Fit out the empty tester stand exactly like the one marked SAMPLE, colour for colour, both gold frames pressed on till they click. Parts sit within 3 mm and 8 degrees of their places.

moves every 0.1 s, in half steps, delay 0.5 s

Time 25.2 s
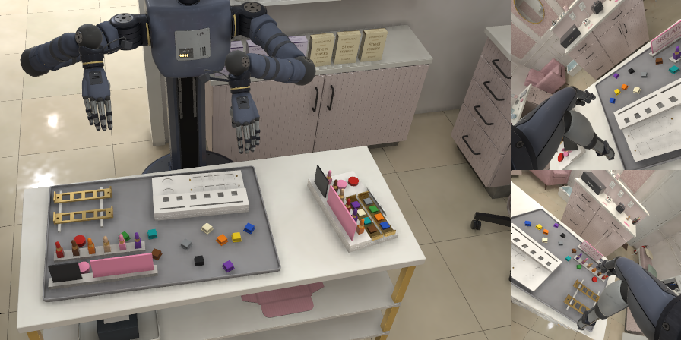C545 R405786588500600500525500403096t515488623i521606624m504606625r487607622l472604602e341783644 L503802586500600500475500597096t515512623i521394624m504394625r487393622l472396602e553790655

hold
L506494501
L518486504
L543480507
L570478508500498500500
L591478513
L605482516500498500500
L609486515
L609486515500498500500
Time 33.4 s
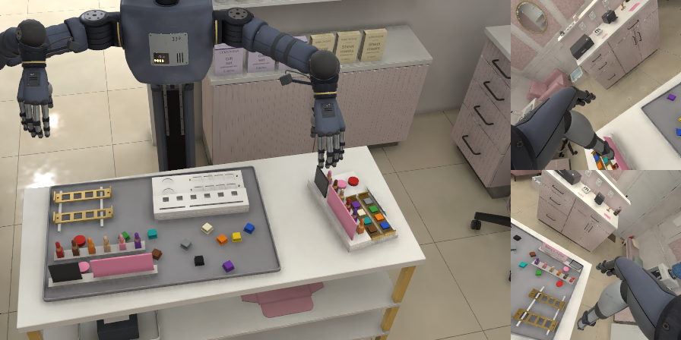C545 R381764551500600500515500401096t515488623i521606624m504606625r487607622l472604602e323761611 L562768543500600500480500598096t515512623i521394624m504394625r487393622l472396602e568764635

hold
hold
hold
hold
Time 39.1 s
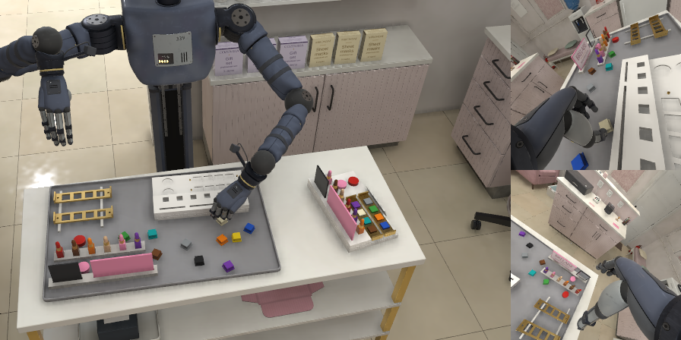C545 R390764548500600500522500402096t515488623i521606624m504606625r487607622l472604602e327761606 L492854554483598512574505567023t515479624i515427625m506456575r490460566l479461560e551807635

L498530500
L498526500
L500512500t500495500i500504500
hold
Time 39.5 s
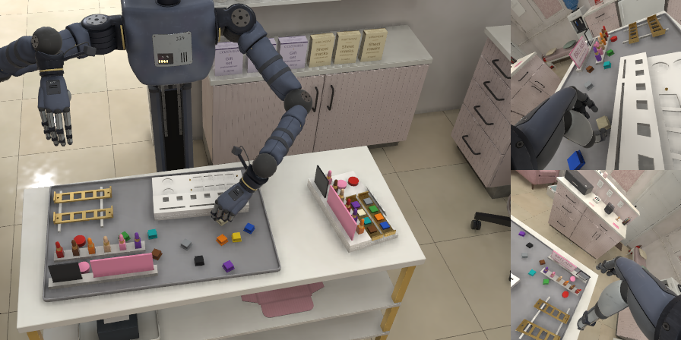C545 R389764548500600500522500402096t515488623i521606624m504606625r487607622l472604602e327761606 L493855554482598512574505567023t515479624i515427625m506456575r490460566l479461560e551808635

L502502502t500496500i500504500
Lt500496500i500504500
L500500500t500496500i500499500
L500494500t500497499i500503499l500500499
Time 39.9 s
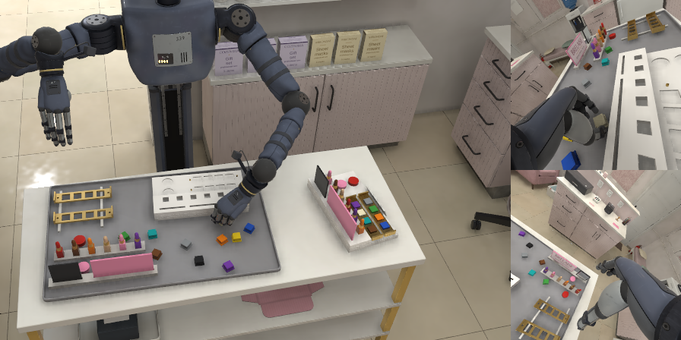C545 R389764548500600500522500402096t515488623i521606624m504606625r487607622l472604602e327761606 L492860554482598513574505567014t515473624i515431625m506457574r490460566l479461560e549809635

L500484500t500493498i501508498m500500497r500500498l500500498
L500470500t501489496i502514496r500500497l501500497
L500456502m500500497r500500497
L497434505498504500500t501488496m500500497r500500497l501499497
L496418511496510501500m500500497r500500497
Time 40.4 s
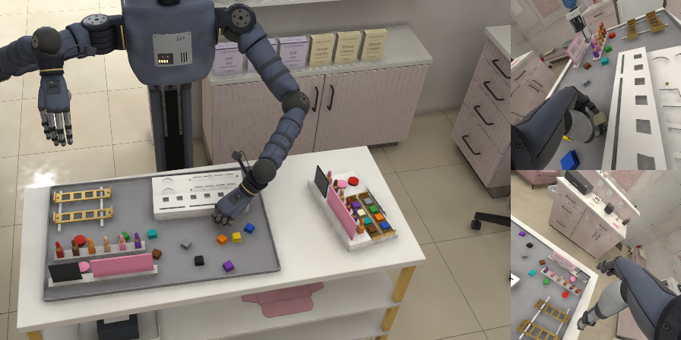C545 R389764548500600500522500402096t515488623i521606624m504606625r487607622l472604602e327761606 L492860554482598513574505567010t515469625i515432625m506456574r490460566l479461560e549809635

L489428532494520501500m500500497r500500497l500500498e523474505
L483450554492528500500i501512497m500500497r500500497l500500498e525484516
L478478565489532502500e521498525
L476496566489534504500m500500497r500499497l500499498
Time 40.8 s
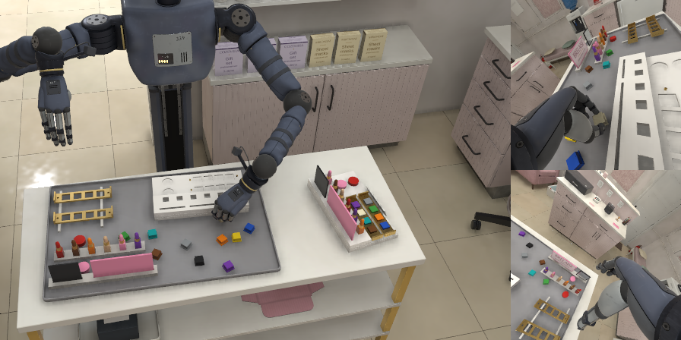C545 R389764548500600500522500402096t515488623i521606624m504606625r487607622l472604602e327761606 L492852554482598513575505566009t515469624i516435625m506456571r490460563l479461557e552806635

L476510566489534502500
L478516567489534502500m500500497l500499498
L478522567489534502500m500499498r499499499
L479528561489532502500
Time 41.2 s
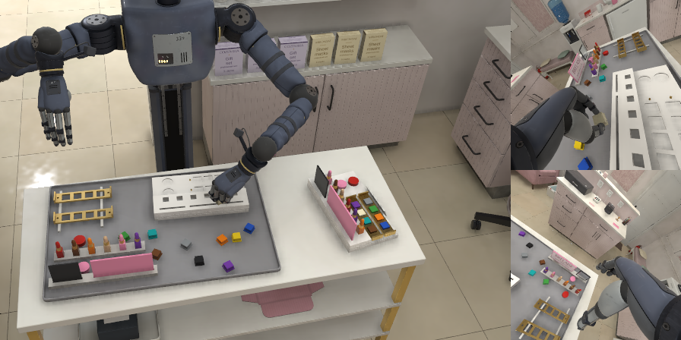C545 R389764548500600500522500402096t515488623i521606624m504606625r487607622l472604602e327761606 L489839562484598510584508553008t515468624i515435625m506456567r490460559l479460554e557803638

L482540545492524500500
L490548531494516501500r500499499l500499499
L495544515
L499532504500502500500
